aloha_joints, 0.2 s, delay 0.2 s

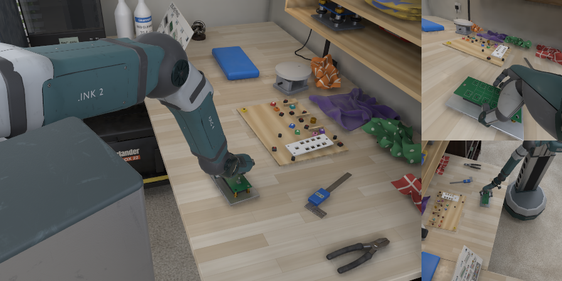R joints 74 94 61 -20 45, 284 -636 38, 48 -13 -87, -30 -95 -2, 32, tips 17 15 110, 16 80 110, 6 45 63. Torso joints 860. Base. Camera -286 -38 761, 60 -54 -59, -66 -75 2
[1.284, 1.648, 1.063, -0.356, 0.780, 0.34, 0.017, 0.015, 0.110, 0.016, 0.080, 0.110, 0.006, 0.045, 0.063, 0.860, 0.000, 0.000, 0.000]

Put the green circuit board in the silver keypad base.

[1.284, 1.675, 1.031, -0.351, 0.780, 0.18, 0.018, 0.036, 0.103, 0.019, 0.058, 0.102, 0.006, 0.045, 0.063, 0.860, 0.000, 0.000, 0.000]
